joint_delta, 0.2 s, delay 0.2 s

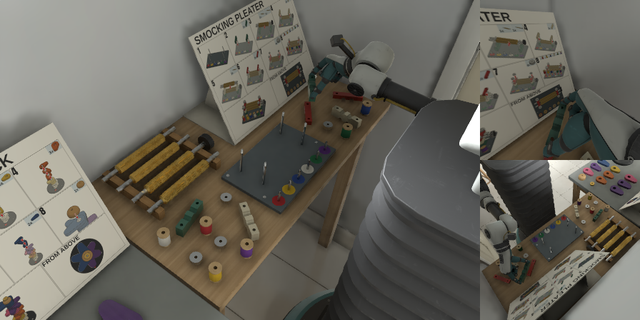R joints -3 14 98 -9 -50 79, 484 -339 80, 48 30 -83, 53 -85 0, 60, tips 15 -4 125, 15 95 126, 6 45 63, -10 43 56, -22 42 51. Torso joints 408. Base. Camera 66 612 789, 40 -58 -71, -80 -60 3

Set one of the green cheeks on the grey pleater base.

R472516610706468242485t501521502i501480501m500500500r500501500l500500500 B500500500
